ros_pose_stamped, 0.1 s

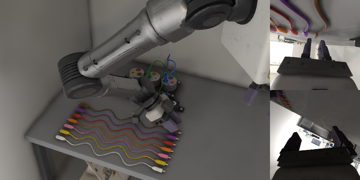R 126 -67 983, -36 61 -71, -31 -79 -52, 94. L 227 180 879, -46 -57 -68, 78 -63 0, 24. Base. Camera -582 568 1827, 71 -22 -66, -29 -96 0
right_pose: {position: {x: 0.1260, y: -0.0673, z: 0.9831}, orientation: {x: -0.919, y: 0.094, z: 0.226, w: 0.308}}
right_gripper: {position: 0.0940}
left_pose: {position: {x: 0.2269, y: 0.1802, z: 0.8788}, orientation: {x: 0.827, y: 0.395, z: -0.360, w: 0.173}}
left_gripper: {position: 0.0239}
base: {forward: 0.0000, left: 0.0000, turn_left: 0.000}

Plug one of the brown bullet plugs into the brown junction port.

right_pose: {position: {x: 0.1260, y: -0.0671, z: 0.9831}, orientation: {x: -0.919, y: 0.094, z: 0.226, w: 0.309}}
left_pose: {position: {x: 0.2267, y: 0.1806, z: 0.8671}, orientation: {x: 0.830, y: 0.391, z: -0.360, w: 0.171}}
